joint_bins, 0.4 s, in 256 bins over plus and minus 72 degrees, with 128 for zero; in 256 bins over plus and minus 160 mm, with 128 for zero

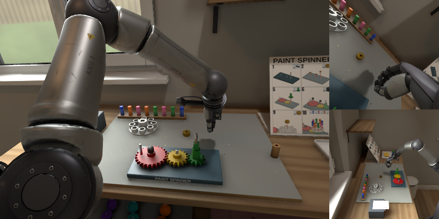R joints 137 11 -68 109 95 -43 -92, 347 -535 101, 0 0 -100, 80 -60 0, 13, tips 13 25 104, 21 51 105, 5 51 105, -8 36 47. Torso joints 695. Base. Camera -146 -245 435, 87 -25 -43, -30 -95 -6

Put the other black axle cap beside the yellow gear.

135 104 135 159 142 131 119 2 128 128 128 128 128 128 128 128 128 128 128 128 128 128 128 128
